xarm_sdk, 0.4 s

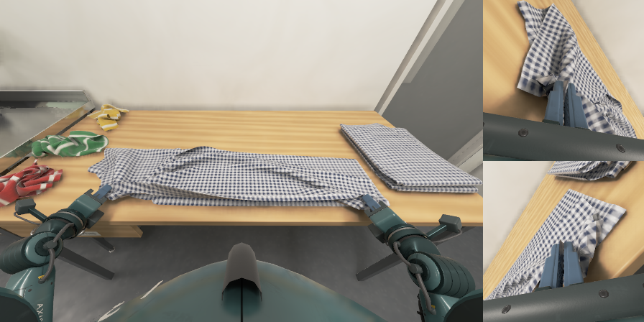R 387 -368 869, 94 -12 -32, -29 -76 -58, 4. L 423 415 869, 94 9 -32, 27 -77 58, 4. Base. Head 0 43. Camera 112 0 1281, 73 0 -68, 0 -100 0
right.set_servo_cartesian([387.2, -367.7, 868.7, -119.2, -48.6, -74.3])
right.set_gripper_position(34)
left.set_servo_cartesian([422.7, 415.0, 869.1, 118.9, -48.2, 72.9])
left.set_gripper_position(29)
base.move(0.0, 0.0, 0.0)
head.move(0.1, 43.1)

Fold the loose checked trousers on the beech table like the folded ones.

right.set_servo_cartesian([387.3, -367.9, 868.9, -119.3, -48.6, -74.2])
right.set_gripper_position(343)
left.set_servo_cartesian([422.5, 414.9, 869.1, 119.0, -48.1, 72.9])
left.set_gripper_position(338)
base.move(0.2, 0.0, 0.0)
